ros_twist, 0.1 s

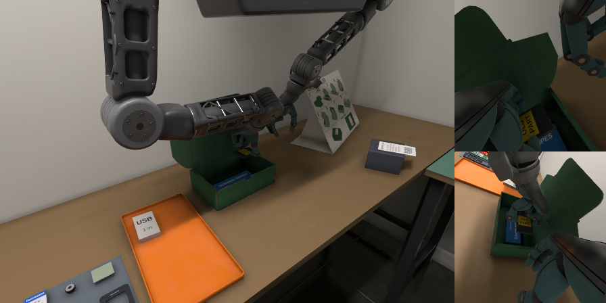R 165 -197 157, -8 -16 -98, 43 88 -18, 42, tips 14 18 124, 23 75 125, 7 75 125, -10 40 66. L 173 -39 110, 0 -1 -100, -100 -8 0, 29, tips 17 -18 107, 16 -78 108, 6 -45 64, -10 -43 56. Base. Camera -444 401 513, 76 -45 -46, -53 -85 -4

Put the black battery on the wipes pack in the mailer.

right_twist: {linear: {x: 0.000, y: 0.000, z: 0.000}, angular: {x: 0.00, y: 0.00, z: 0.00}}
right_gripper: {position: 0.042}
right_thumb: {thumb_x: 0.000, thumb_y: 0.000, thumb_z: 0.000}
right_index: {index_x: 0.000, index_y: 0.000, index_z: 0.000}
right_middle: {middle_x: 0.000, middle_y: 0.000, middle_z: 0.000}
right_ring: {ring_x: 0.000, ring_y: 0.000, ring_z: 0.000}
left_twist: {linear: {x: -0.001, y: 0.000, z: -0.133}, angular: {x: 0.00, y: 0.00, z: 0.00}}
left_gripper: {position: 0.014}
left_thumb: {thumb_x: 0.000, thumb_y: 0.000, thumb_z: 0.000}
left_index: {index_x: 0.000, index_y: 0.000, index_z: 0.000}
left_middle: {middle_x: 0.000, middle_y: 0.000, middle_z: 0.000}
left_ring: {ring_x: 0.000, ring_y: 0.000, ring_z: 0.000}
cmd_vel: {linear: {x: 0.000, y: 0.000}, angular: {z: 0.00}}
